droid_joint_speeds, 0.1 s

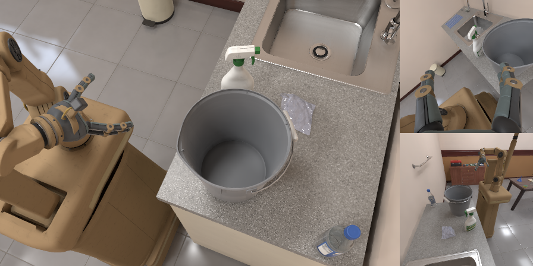R joints 141 -2 98 -15 157 -66, 63 -203 1362, 83 -26 -50, -47 -80 -37, 106, tips 0 -63 122, 10 62 123, -10 62 123. Torso joints 595. Camera -181 -551 1961, 37 22 -90, 37 -93 -7

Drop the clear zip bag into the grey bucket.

[0.03, 0.00, 0.00, -0.06, 0.07, -0.09, 0.00, 0.000, 0.000, 0.000, 0.000, 0.000, 0.000, 0.000, 0.000, 0.000, 0.000]
